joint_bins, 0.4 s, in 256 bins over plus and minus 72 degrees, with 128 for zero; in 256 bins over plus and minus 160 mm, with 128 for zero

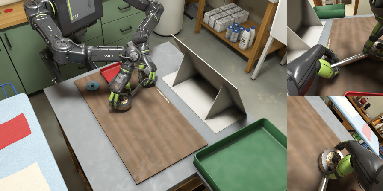R joints 84 16 -94 67 61 -110 135, 573 -174 47, 0 0 -100, 7 -100 0, 84, tips 18 -2 125, 24 97 126, 6 97 125, -10 43 56, -22 42 51. L joints 61 28 -75 98 33 -59 90, 551 -8 29, 5 -50 -86, -99 -11 0, 16, tips 15 -33 123, 22 -63 125, 7 -64 125, -10 -40 59, -21 -40 53. Torso joints 395. Base. Camera 1243 -719 1001, -47 49 -73, 72 69 0

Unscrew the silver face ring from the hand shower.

133 153 119 169 110 165 79 182 127 128 127 128 128 128 128 128 128 128 128 128 128 128 128 128 128 128 128 128 128 128 2 127 133 131 129 125 129 128 125 130 127 127 126 128 127 127 128 128 128 128
